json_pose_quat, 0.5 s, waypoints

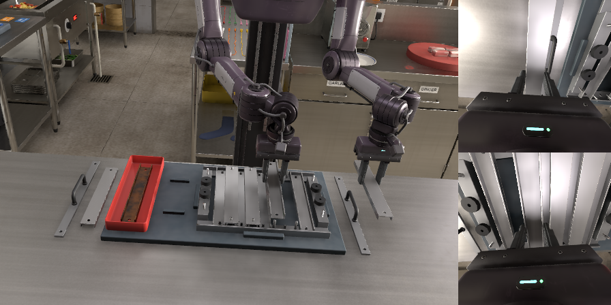R 472 13 80, 0 -1 -100, 1 -100 1, 35. L 471 273 93, 0 0 -100, 1 -100 0, 35. Base. Camera 1433 -131 739, -85 2 -52, -2 100 7
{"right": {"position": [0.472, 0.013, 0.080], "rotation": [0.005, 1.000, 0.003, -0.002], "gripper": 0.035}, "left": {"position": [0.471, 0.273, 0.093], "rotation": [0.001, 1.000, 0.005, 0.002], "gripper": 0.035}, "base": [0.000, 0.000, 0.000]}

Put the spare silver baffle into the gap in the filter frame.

{"right": {"position": [0.473, 0.039, 0.056], "rotation": [0.001, 1.000, 0.003, -0.001], "gripper": 0.000}, "left": {"position": [0.471, 0.273, 0.094], "gripper": 0.000}}
